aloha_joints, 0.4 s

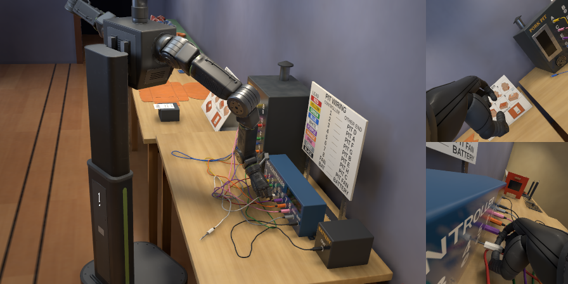R joints 39 65 -108 83 28 -72 -165, 272 -562 34, 28 -33 -90, -56 -82 13, 1, tips 13 28 90, 16 47 92, 6 38 52, -9 36 47, -19 36 43. L joints 24 107 -53 135 22 -7 63, 401 298 353, 29 -17 -94, -82 47 -34, 13, tips 14 -22 90, 14 -58 92, 5 -37 62, -8 -34 55, -18 -33 50. Torso joints 931. Base. Camera -1005 -1518 994, 64 65 -42, 73 -68 5
[0.426, 1.861, -0.928, 2.359, 0.376, -0.113, 1.099, 0.16, 0.014, -0.022, 0.090, 0.014, -0.058, 0.092, 0.005, -0.037, 0.062, -0.008, -0.034, 0.055, -0.018, -0.033, 0.050, 0.676, 1.128, -1.877, 1.447, 0.486, -1.253, -2.874, 0.02, 0.013, 0.028, 0.090, 0.016, 0.047, 0.092, 0.006, 0.038, 0.052, -0.009, 0.036, 0.047, -0.019, 0.036, 0.043, 0.931, 0.000, 0.000, 0.000]

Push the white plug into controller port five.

[0.428, 1.862, -0.929, 2.360, 0.376, -0.114, 1.100, 0.17, 0.014, -0.021, 0.090, 0.014, -0.058, 0.092, 0.005, -0.036, 0.062, -0.008, -0.034, 0.055, -0.018, -0.033, 0.050, 0.673, 1.132, -1.878, 1.459, 0.482, -1.259, -2.866, 0.00, 0.015, 0.035, 0.087, 0.017, 0.039, 0.088, 0.006, 0.038, 0.053, -0.009, 0.036, 0.047, -0.018, 0.036, 0.042, 0.931, 0.000, 0.000, 0.000]
